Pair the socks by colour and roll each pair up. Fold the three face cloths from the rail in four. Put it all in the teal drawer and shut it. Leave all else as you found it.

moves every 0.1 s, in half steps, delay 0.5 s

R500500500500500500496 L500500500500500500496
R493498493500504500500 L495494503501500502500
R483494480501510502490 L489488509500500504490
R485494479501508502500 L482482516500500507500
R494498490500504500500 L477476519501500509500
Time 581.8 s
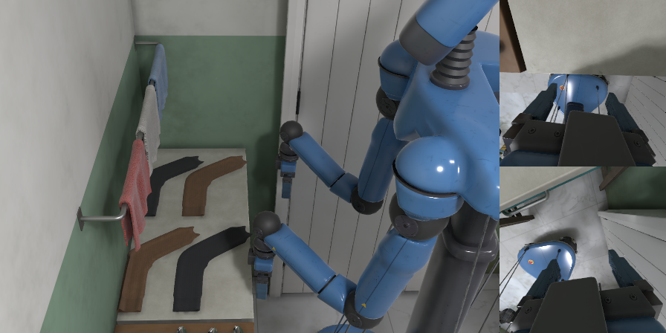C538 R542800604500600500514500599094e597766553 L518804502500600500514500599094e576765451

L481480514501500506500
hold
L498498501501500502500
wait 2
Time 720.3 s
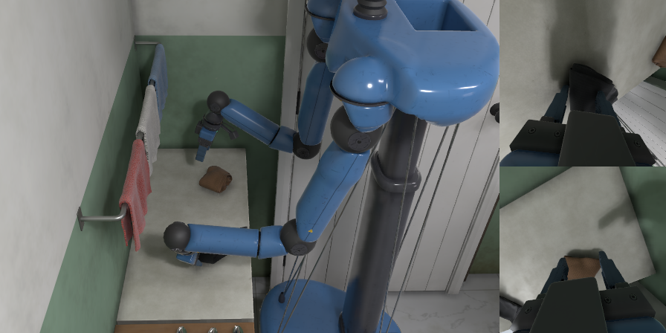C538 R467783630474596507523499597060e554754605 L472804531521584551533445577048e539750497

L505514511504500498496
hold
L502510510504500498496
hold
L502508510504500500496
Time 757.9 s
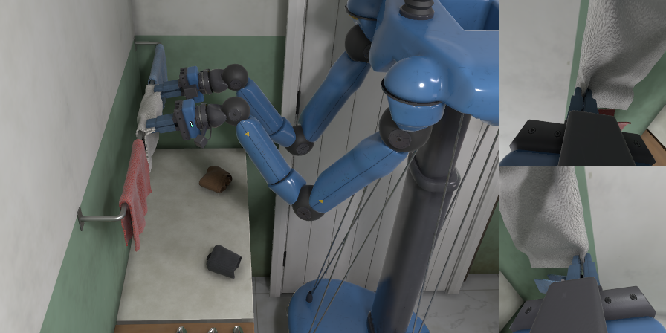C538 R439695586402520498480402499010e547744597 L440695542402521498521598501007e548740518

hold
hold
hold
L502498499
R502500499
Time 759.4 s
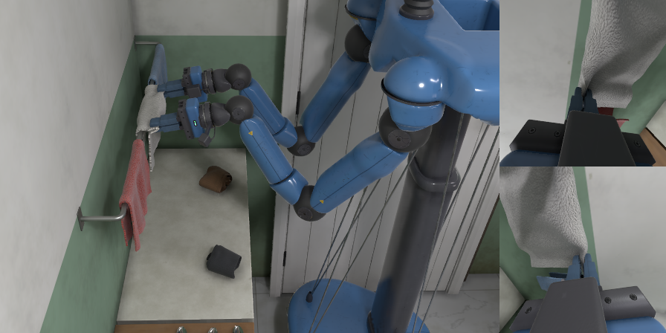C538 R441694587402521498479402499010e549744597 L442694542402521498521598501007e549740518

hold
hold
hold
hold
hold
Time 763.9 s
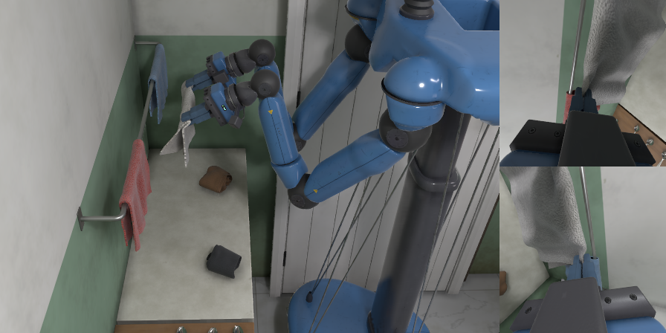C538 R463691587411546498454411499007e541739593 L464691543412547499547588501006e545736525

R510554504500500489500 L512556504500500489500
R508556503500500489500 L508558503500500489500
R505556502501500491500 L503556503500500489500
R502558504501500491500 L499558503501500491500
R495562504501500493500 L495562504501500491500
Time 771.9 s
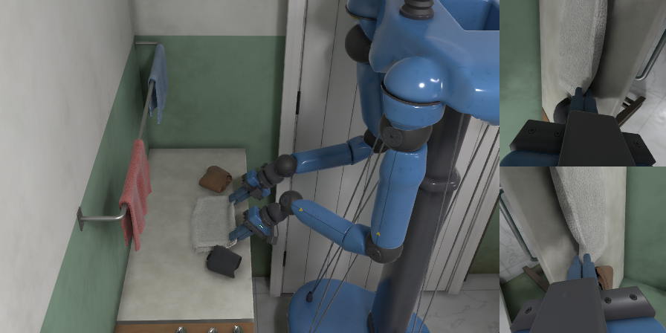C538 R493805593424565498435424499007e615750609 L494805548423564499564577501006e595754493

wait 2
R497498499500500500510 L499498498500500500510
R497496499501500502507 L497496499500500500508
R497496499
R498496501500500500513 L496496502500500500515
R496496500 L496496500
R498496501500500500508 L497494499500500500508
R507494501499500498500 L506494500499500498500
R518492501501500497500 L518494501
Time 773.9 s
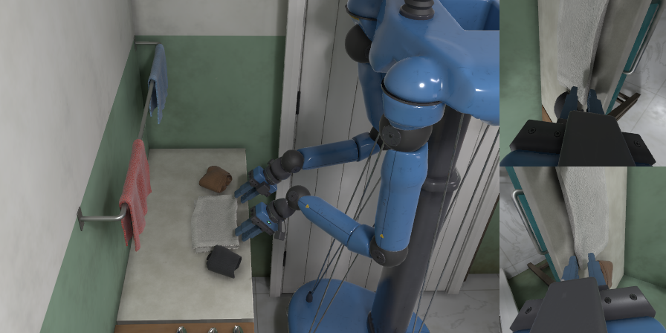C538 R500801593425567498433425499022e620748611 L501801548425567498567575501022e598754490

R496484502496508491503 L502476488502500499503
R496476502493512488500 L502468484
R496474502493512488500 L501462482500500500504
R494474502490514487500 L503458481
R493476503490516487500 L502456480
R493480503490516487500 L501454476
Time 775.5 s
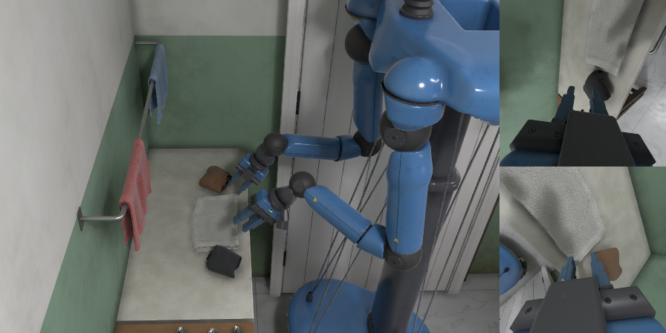C538 R495792594447584506423449539034e605753608 L499774532425566499566575501032e605752486

R482504503488532488503 L465442441500498511500
R484504502488534488500 L463444442498498512500
R484504502488534488500 L462444440498500512500
R482504503488532488500 L461444438500500511500
R482504503486532488500 L462444440500500511503
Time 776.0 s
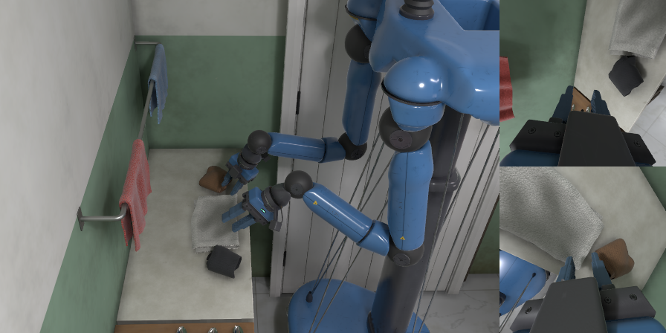C538 R491793595460591509434464566034e593754605 L491758517420560499560580501037e608752489

R482504503486534488500 L462446440500500511500
R482504503489534489500 L462444440500498511504
R482504503489532489500 L460446441498498512500
R484504502489530489503 L461448442498500512500
R484504502489528489500 L464452445499500509500
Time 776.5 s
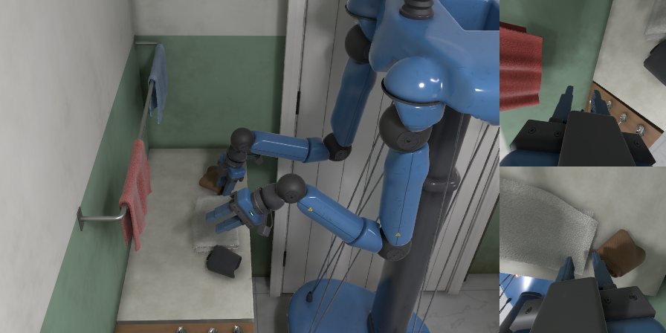C538 R486795596474596509455480587037e580754603 L481743500414551499551586501037e601754495

R486504502490526491500 L469456452499500509500
R488502503492522492500 L474462459499500507500
R492502501493518494500 L482470466500498506500
R496500500496510495500 L491482482
hold
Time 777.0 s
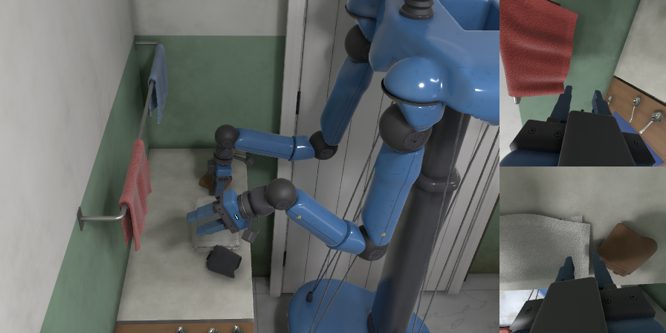C538 R481796596487599505482493598037e568752602 L470728484409542499542591501041e587754496

L502498499
hold
R500502500
R500508500497500499500
R503516501495500498500
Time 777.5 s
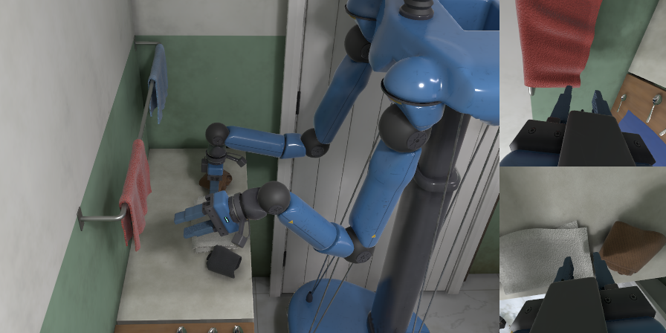C538 R478797597493600500498500600040e562750602 L465721476407538498538593501041e577753492

R503524501494500496500
R503528501493500494500
R500528500493500494500
R500528500493500494500
R503524501494500496500
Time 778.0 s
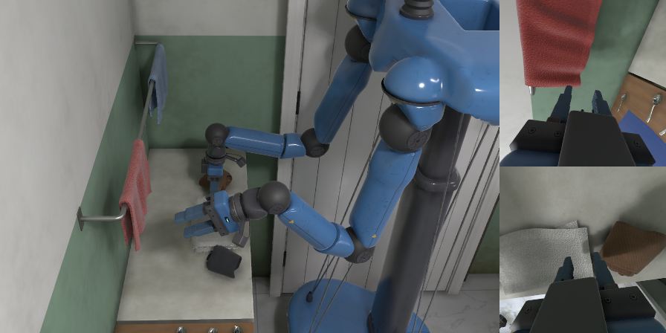C538 R478798597494600499498501600040e561750602 L465721476407537498537593501041e577753492

R503518501495500498496
R501510497495500498500
R500504496
R500502496497498499500
R500502496498498501496
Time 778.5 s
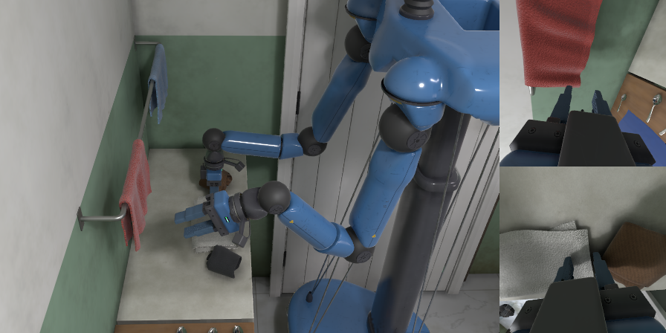C538 R479806597499600493498507600040e559749603 L465721476407538498538593501041e577753492

R501502493496500502500
R501502493496500500496
R501502493496500500500
R500502496496500500496
R500502496493500499500
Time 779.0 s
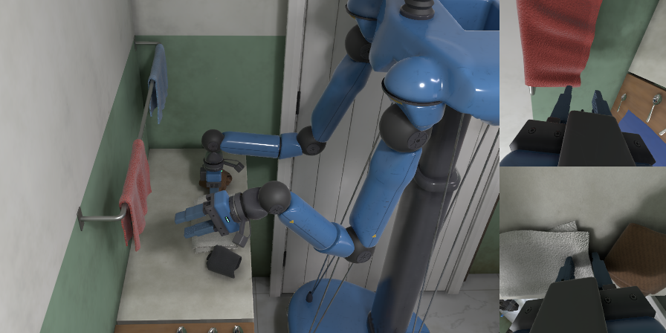C538 R479807596500599488498512599032e559749604 L465721476407537498537593501041e577753492

R500502496493500499496
R501500493496500500500
R501500493498500501496
hold
R501502497500500500496
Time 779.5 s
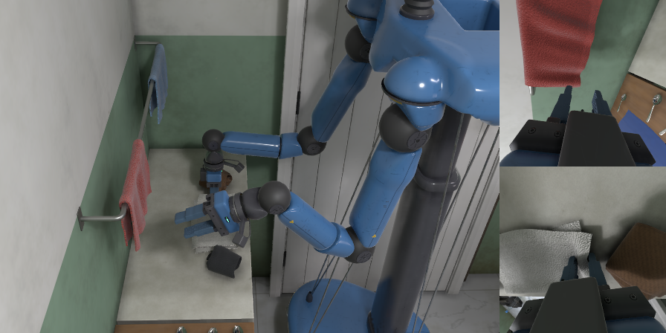C538 R479807595500599484498516599024e559749604 L465721476407537498537593501041e577753492

hold
R502502499500500500496
hold
hold
hold
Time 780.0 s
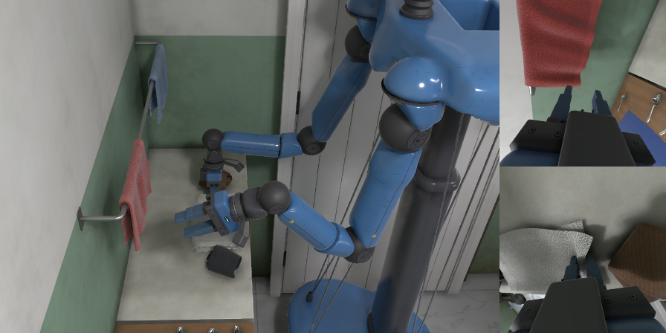C538 R479807594500598481498519598015e559749604 L465721476407537498537593501041e577753492

R502502499499500498497
R500502500499500498497
R499502498500500500497
R501502497502500499497
R502502499502500499497
R502502499500500500497
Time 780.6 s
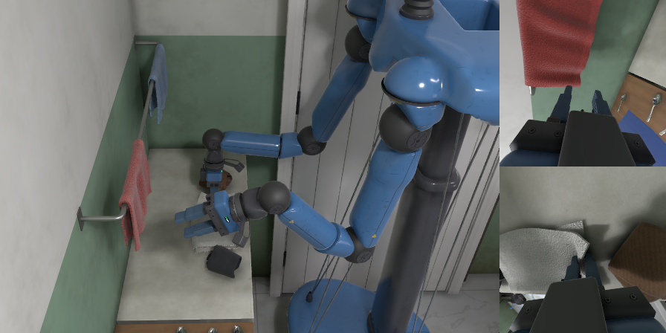C538 R479807593500598481498519598014e559749604 L465721476407537498537593501041e577753492

R502502499500500500497
R501492497504500500497
R501480493507500501497
R501470491510500504497
R501466491512500504497
R502464488514500503497
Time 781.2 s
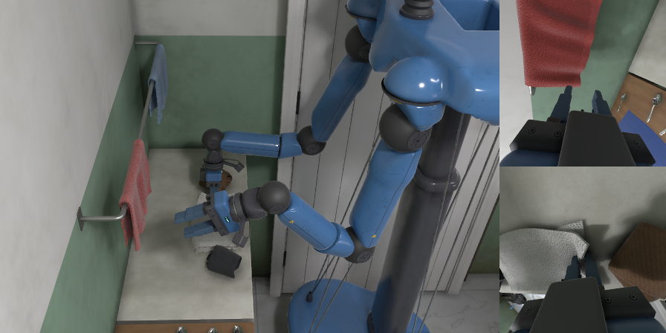C538 R479807593500598481498519598014e559749604 L465721476407537498537593501041e577753492

R501466487514500503497
R500470485515500505506
R501472480515500505500
R501472476517500504500
R499472472517500504500 L500500500
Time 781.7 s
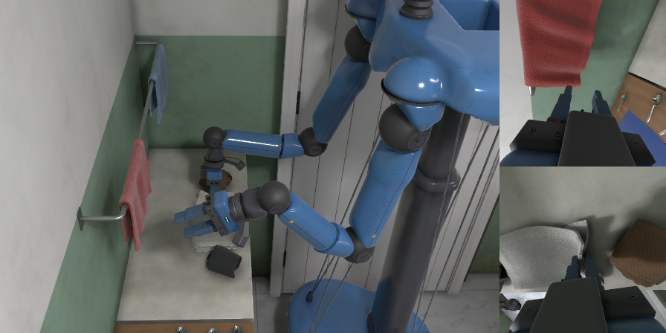C538 R479801592498599488498512599013e560749603 L465721476407538498538593501041e577753492

R500472468517500504500
R501474465517500504500
R502476462517500504500
R502480462519500503500
R502486462519498503500
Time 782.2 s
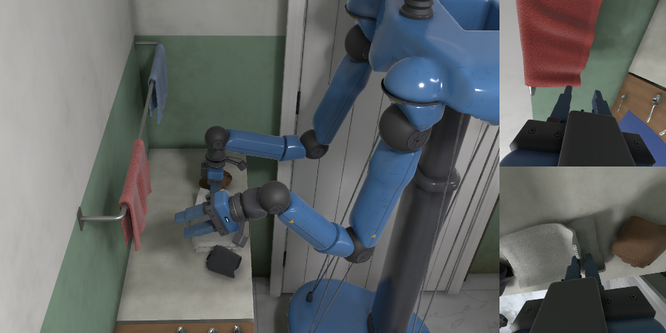C538 R479793587494600503498497600013e560749599 L465721476407537498537593501041e577753492

R499492461519498503500
R501500461519500503500
R503504460520500502500
R502508458522500502500
R501512454522498502500
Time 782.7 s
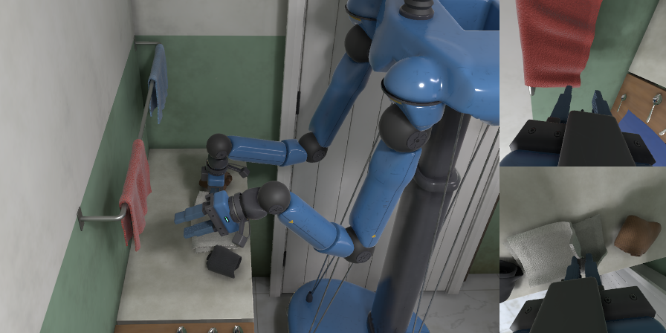C538 R479786577491598519498480598013e558748593 L465721476407538498537593501041e577753492

R502514454520498502500
R501516456520500502500
R501516461520500501500
R503518464517500499500
R502520469513500501500
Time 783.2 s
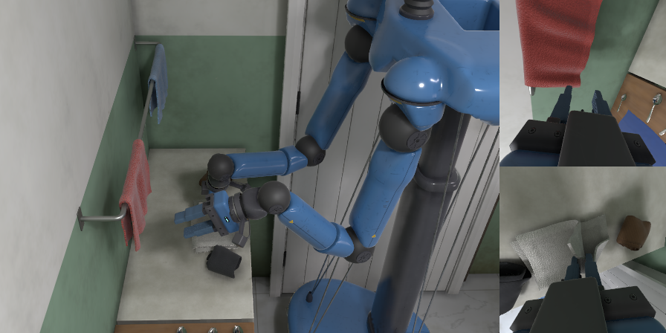C538 R480786566488592538499462592013e555745584 L465721476407538498538593501041e577753492

R502520473513500501500
R501522476511500500500
R500524478511500500500
R501526480511498500500
R501524480509498501500
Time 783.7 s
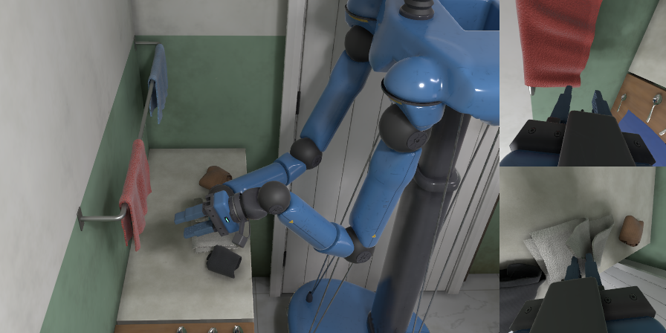C538 R480791555487583555499444583013e550739573 L465721476407538498538593501041e577753492

R502520484506500500500
R502514488504500500500
R502508495
R501502497502500499500
hold
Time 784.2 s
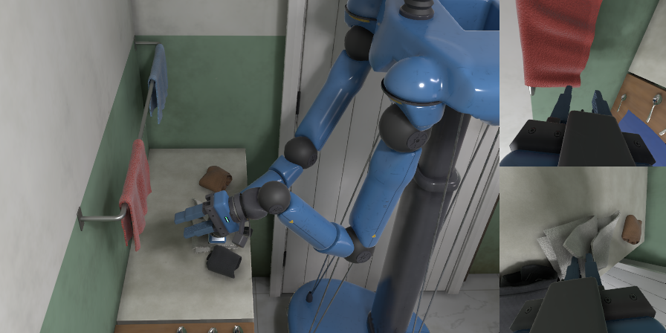C538 R480798548487575564499435576014e544731563 L465721476407538498538593501041e577753492

hold
hold
hold
hold
R499490507494500500500
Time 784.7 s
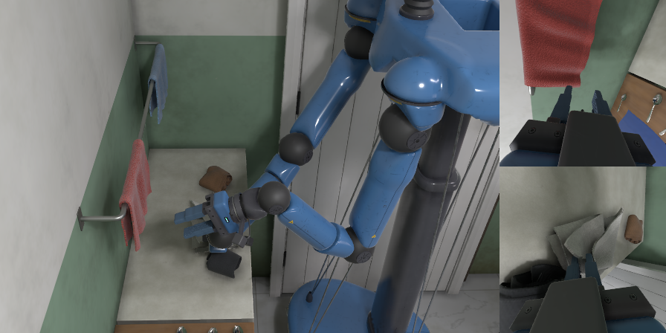C538 R481801546486572568498432573014e540722556 L465721476407538498537593501041e577753492

R499480513489500500500
R500472522487500499500
R499466524485500500500
R501468528483500501500
R499470529483502501500
R500476530480502499500
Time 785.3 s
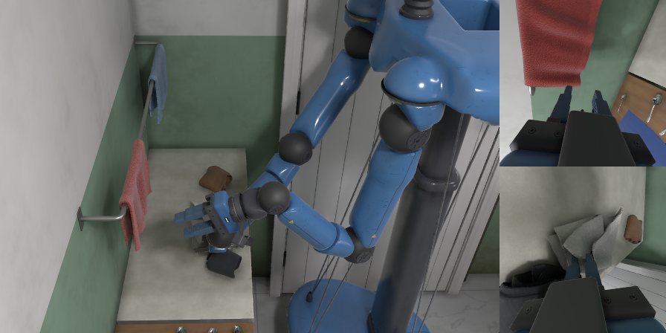C538 R480800546486574566498433574014e541725558 L465721476407538498538593501041e577753492

R499480535478500498500
R500484541478500498500
R499486544478500498500
R498488546476500499500
R498488548473500498500
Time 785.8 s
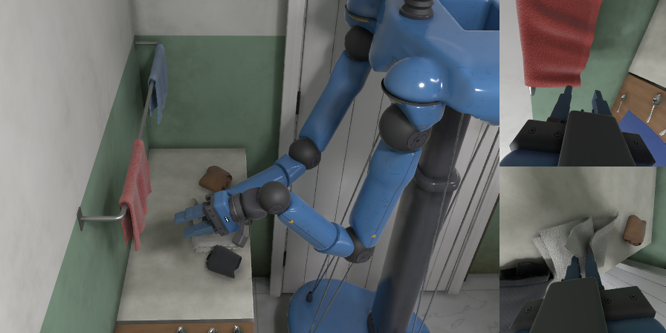C538 R480792552487583554499445584013e550738571 L465721476407537498537593501041e577753492

R500490548473500498500
R499494546475502497500
R499502544475502497500
R499506544472500496500
R499514544472500496500
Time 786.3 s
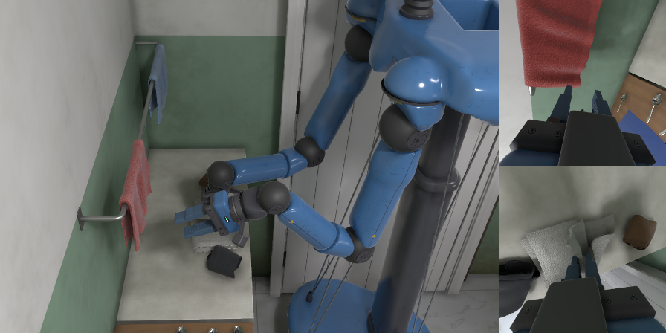C538 R480788563488593534498465594013e555745584 L465721476407537498537593501041e577753492

R499520544472500494500
R500524543472500494500
R500526541472500494500
R499526535476500495500
R501526528483500496500
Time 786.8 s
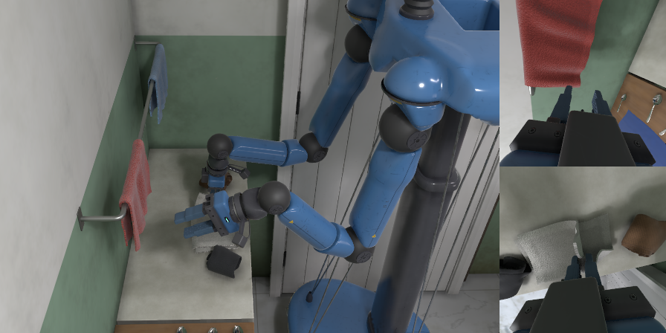C538 R479787576490599509498491600013e559748594 L465721476407537498537593501041e577753492

R500524522490498496500
R501524517492498497500
R499524513495500498500
R501524513495500498500
R500522511495500498500
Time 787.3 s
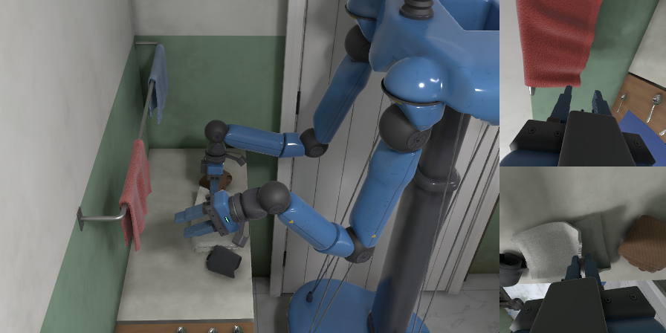C538 R479794587496598483498517599013e560749602 L465721476407537498537593501041e577753492

R499522509497500497500
R499518509
R500514506497500499500
R502510504
R500504500500500500506
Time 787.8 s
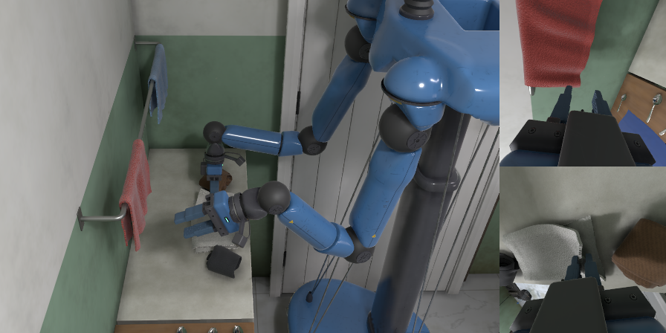C538 R479801592499597475498525597013e560749605 L465721476407538498537593501041e577753492

hold
R500498500
hold
hold
hold
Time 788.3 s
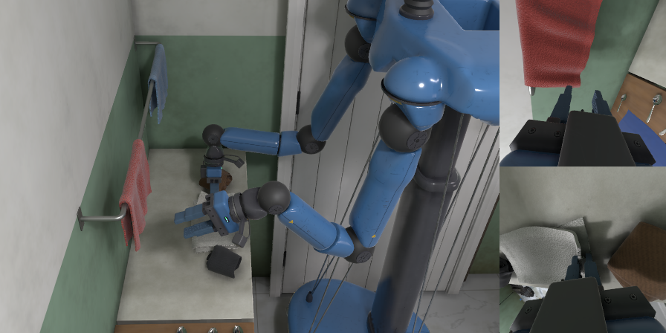C538 R479805594500596472498528596012e559749606 L465721476407538498538593501041e577753492

hold
R501498502502500499510
R500498504503500501514
R500498504504500500500
R500498504506500500527
R497496503507500501500
R496494502509500501528
R496494502511500500500
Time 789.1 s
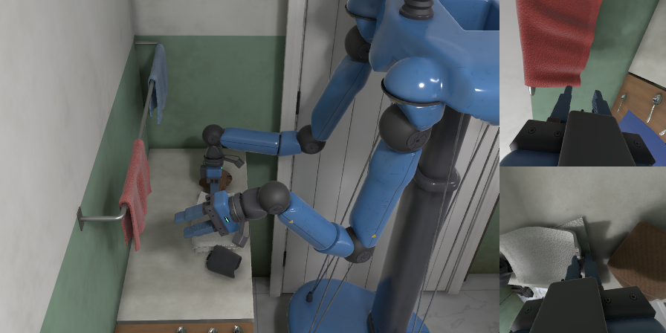C538 R479805594501596473498527596012e559749606 L465721476407538498537593501041e577753492

R494494502513500499505
R496496502511500500500
R498498501506500500500
R498502501
R500508500
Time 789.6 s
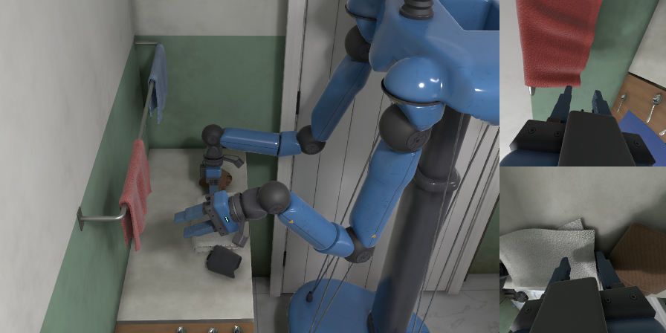C538 R478804595500598480498520598052e559749605 L465721476407537498537593501041e577753492

R500512500
R501514502
R500512500
R500512500
hold
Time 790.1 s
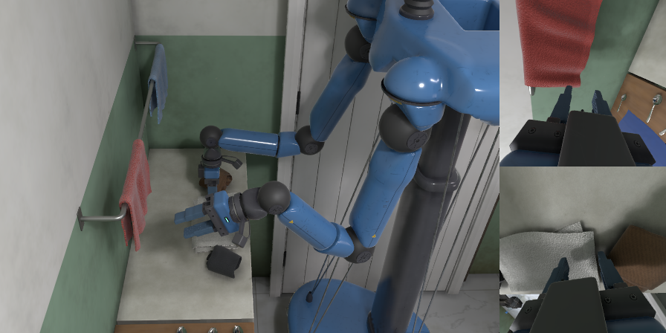C538 R477804595500599486499514599057e557748604 L465721476407538498537593501041e577753492

hold
hold
hold
hold
hold
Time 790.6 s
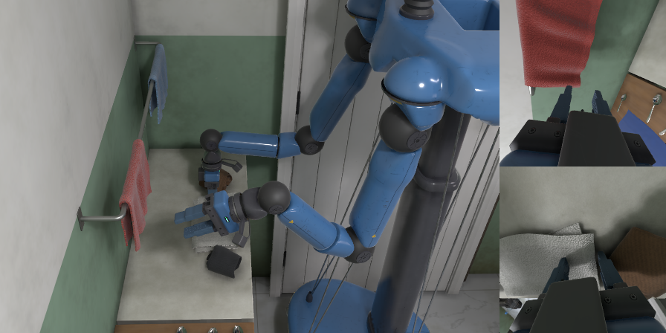C538 R477807595500599486499514599057e557748604 L465721476407537498537593501041e577753492

hold
R501504497500498500495
R500502496
R501502493498500501500
R501502491496500500500
R501502491496500500495
R500502489494500500500
R500502489494500500495
R500502489493500499500
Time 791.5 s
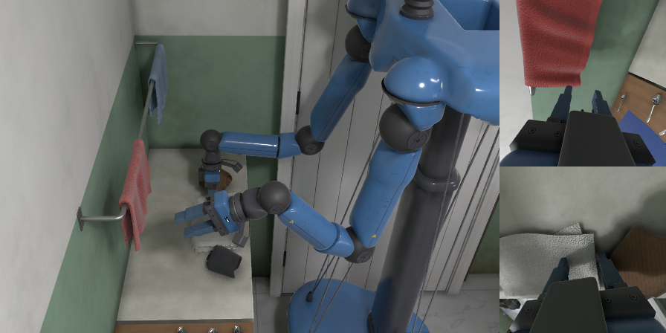C538 R478807595500599487498513599055e557748604 L465721476407537498537593501041e577753492

R501502491491500499495
R501502491491500499500
R501502491494500500495
R501502491
R501502491498500501495
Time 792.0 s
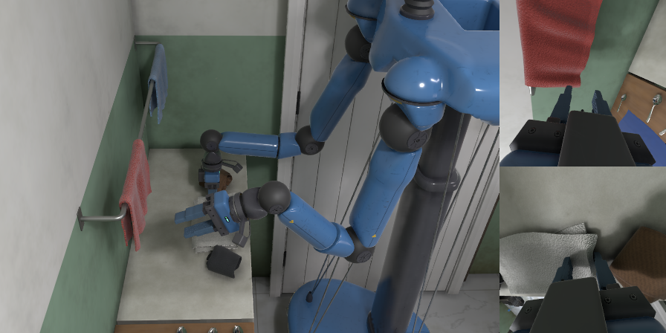C538 R478807593500599483498517599043e557748604 L465721476407537498537593501041e577753492

R501502491
R500500494498500501495
hold
R500500500500500500495
hold
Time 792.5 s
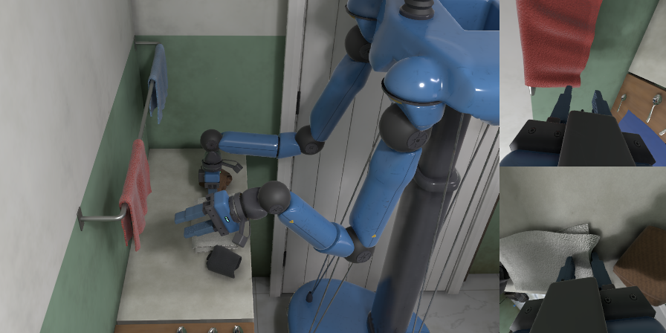C538 R478807591500598478498522598029e557748604 L465721476407537498537593501041e577753492

R500500500500500500495
hold
R500500500500500500495
hold
R500500500500500500496
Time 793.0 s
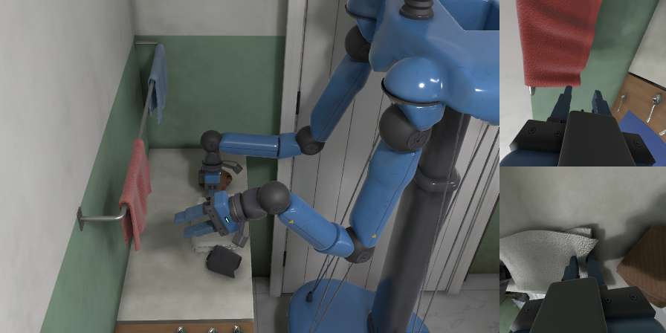C538 R478807590500598478498522598019e558748604 L465721476407537498537593501041e577753492

hold
hold
R500502500
R500502500500500500497
hold
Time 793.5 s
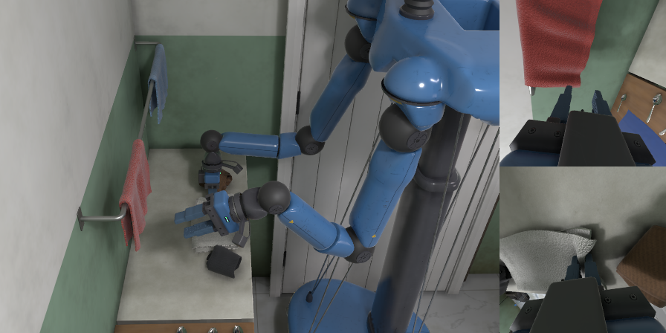C538 R478807590500598478498522598011e558748604 L465721476407537498537593501041e577753492

hold
R501492497504500500500
R500482496509500501497
R501474491512500502500
R500470489514500503500
R501468491515500505500
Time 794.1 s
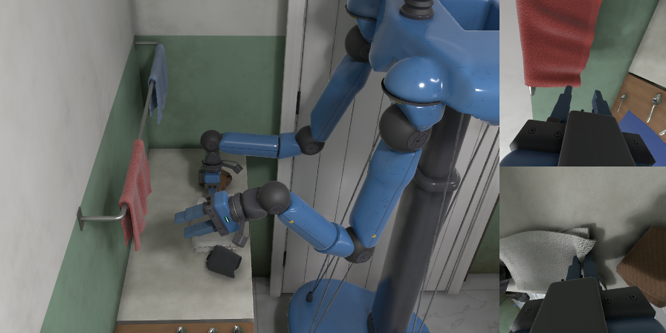C538 R478807590500598478498522597009e557748604 L465721476407537498537593501041e577753492

R501470491514500503500
R501474491513500501500
R500478494512500502500
hold
R500496500
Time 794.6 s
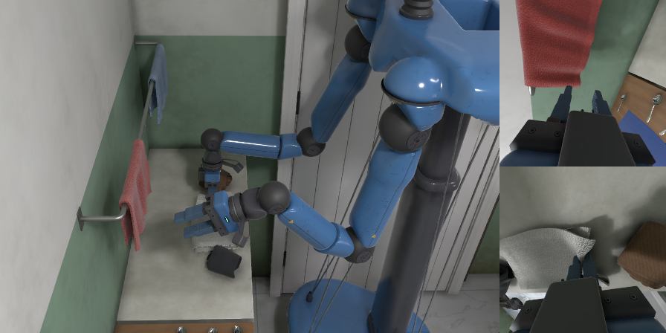C538 R478801588498599488498512599008e558749602 L465721476407538498538593501041e577753492

hold
hold
R501494491507500501500
R501486480514500503500
R501478471519500503500
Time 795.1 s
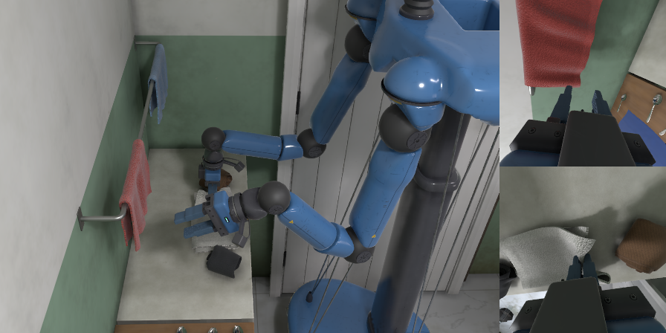C538 R478796587497600497498503600008e558748600 L465721476407538498537593501041e577753492

R501476467523500503500
R500476463526500505500
R500478463526498505500
R503482464526498505500
R503488464525498503500
R500496463523500503500
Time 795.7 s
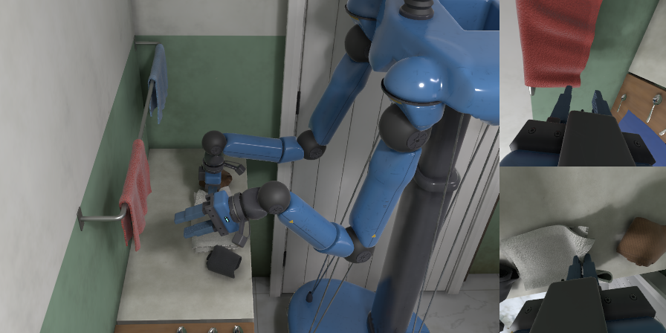C538 R478792582495600508498492600008e558748597 L465721476407538498537593501041e577753492

R500502463523500503497
R501506461523498503500
R503510460523498503500
R504512462523498503500
R503514464522498502500
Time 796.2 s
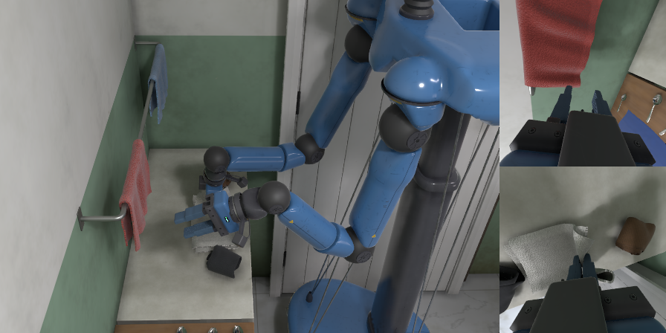C538 R478788572491595531498468595007e555746589 L465721476407538498537593501041e577753492

R503514466520500502500
R502514469518500501500
R502516473515500500500
R502516478513500501500
R502518480513500501500
